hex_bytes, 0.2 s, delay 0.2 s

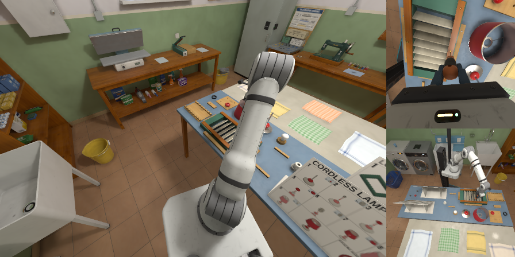R 350 539 666, 0 100 0, 60 0 80, 31. Base. Camera 772, 0 75 66, 100 0 0

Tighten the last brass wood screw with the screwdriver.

8167C96F3803800680FDB800800800
